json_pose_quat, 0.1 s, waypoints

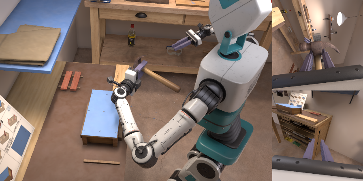R 525 -413 910, 48 81 -34, 86 -51 0, 24. L 433 89 1086, 17 -99 -1, 0 -1 100, 31. Base. Camera -198 1102 1974, 41 -63 -66, -80 -59 6
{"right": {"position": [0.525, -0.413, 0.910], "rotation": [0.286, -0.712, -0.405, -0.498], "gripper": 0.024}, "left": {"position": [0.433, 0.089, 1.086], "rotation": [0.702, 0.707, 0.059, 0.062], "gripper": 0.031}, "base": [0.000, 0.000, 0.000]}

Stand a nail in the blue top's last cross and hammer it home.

{"right": {"position": [0.525, -0.414, 0.910], "rotation": [0.285, -0.714, -0.402, -0.497]}, "left": {"position": [0.433, 0.088, 1.088], "rotation": [0.702, 0.707, 0.060, 0.064], "gripper": 0.000}, "base": [0.000, 0.000, 0.125]}
